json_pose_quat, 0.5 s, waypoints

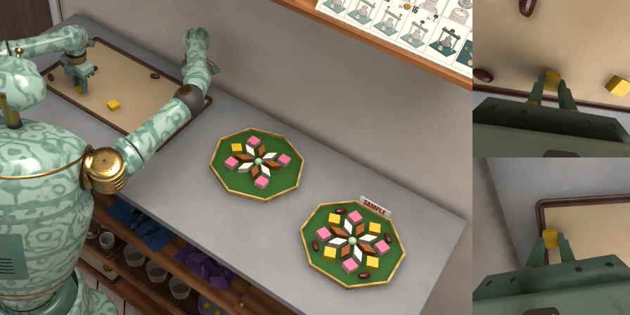R 692 -387 37, -1 0 -100, -95 31 1, 26. L 628 -2 31, 0 1 -100, -50 -86 -1, 26. Base. Camera -804 -610 1377, 67 2 -74, 12 -99 8
{"right": {"position": [0.692, -0.387, 0.037], "rotation": [0.003, 0.588, -0.809, -0.002], "gripper": 0.026}, "left": {"position": [0.628, -0.002, 0.031], "rotation": [0.005, -0.965, 0.262, 0.003], "gripper": 0.026}, "base": [0.000, 0.000, 0.000]}

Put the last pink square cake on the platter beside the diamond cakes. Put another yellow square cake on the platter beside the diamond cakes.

{"right": {"position": [0.664, -0.428, 0.091], "rotation": [0.003, 0.619, -0.786, -0.001], "gripper": 0.025}, "left": {"position": [0.626, -0.001, 0.091], "rotation": [0.005, -0.962, 0.272, 0.002], "gripper": 0.025}}
